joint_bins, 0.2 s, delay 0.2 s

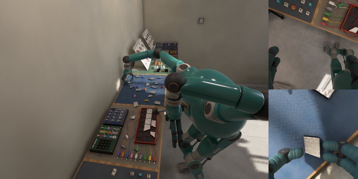R joints 110 97 -92 70 107 -80 -28, 520 -569 16, 1 0 -100, 91 42 1, 32, tips 0 -25 129, 12 24 130, -12 24 130. L joints 51 135 0 104 -44 99 -66, 368 378 266, 0 0 -100, 0 -100 0, 126, tips 0 75 145, 12 -74 147, -12 -74 147. Torso joints 349. Base. Camera 535 865 786, -4 -85 -52, -99 9 -8

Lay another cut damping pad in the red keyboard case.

128 128 128 128 128 128 128 62 128 130 128 128 126 128 128 126 128 128 128 128 128 128 128 128 255 128 128 128 128 128 128 128 128 128 128 128 128 128
